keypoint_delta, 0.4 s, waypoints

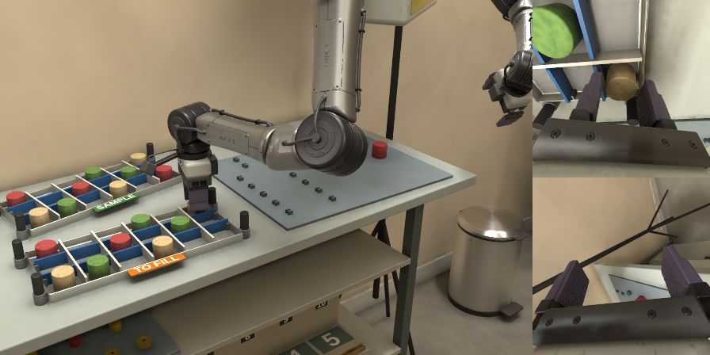R 585 485 1508, -7 69 72, 23 71 -67, 94. L -151 597 1194, 0 100 0, -31 0 95, 46. Base. Camera 644, 0 42 91, 100 0 0

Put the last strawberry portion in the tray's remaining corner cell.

R500500499 L531458523
